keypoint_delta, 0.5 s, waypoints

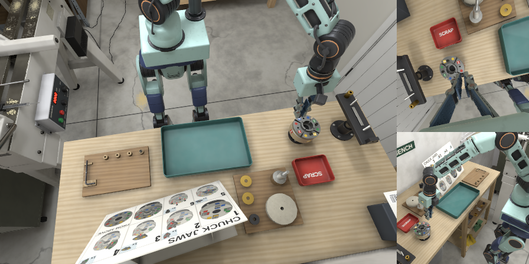R 334 643 361, 12 99 -10, -99 11 -11, 8. Base. Camera 809, -2 91 41, 100 2 0

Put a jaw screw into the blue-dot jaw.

R563534510460505522477499522 B500500500
